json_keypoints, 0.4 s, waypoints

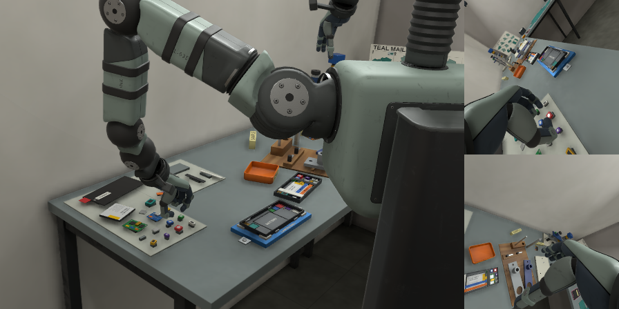R 562 12 402, 0 0 -100, 100 0 0, 81, tips 13 -10 103, 18 89 104, 3 90 105, -11 90 102. L 290 386 76, 0 0 -100, -73 68 0, 13, tips 15 -22 90, 15 -57 92, 5 -37 63, -9 -34 56. Base. Camera -659 372 618, 92 -10 -38, -9 -99 5
{"right": {"points": [562.0, 12.1, 522.5, 511.5, 11.8, 402.6, 612.1, 11.9, 402.4], "thumb": [12.5, -10.3, 103.3], "index": [17.8, 89.0, 104.3], "middle": [3.3, 89.6, 105.3], "ring": [-10.6, 89.9, 102.2]}, "left": {"points": [290.5, 385.7, 195.8, 278.1, 396.9, 75.8, 302.0, 374.5, 75.7], "thumb": [14.6, -21.6, 90.0], "index": [14.6, -57.1, 91.8], "middle": [5.3, -36.6, 62.9], "ring": [-8.7, -33.8, 55.9]}, "base": [0.0, 0.0, 0.000]}

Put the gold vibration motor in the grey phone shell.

{"right": {"points": [561.8, 12.2, 522.8, 511.2, 11.9, 402.9, 611.8, 11.9, 402.7]}, "left": {"points": [271.5, 435.3, 146.8, 256.3, 442.0, 26.8, 286.3, 429.1, 26.7], "thumb": [14.6, -21.4, 90.0], "index": [14.8, -56.9, 91.5], "middle": [5.2, -37.4, 62.4], "ring": [-8.7, -33.8, 55.3]}}
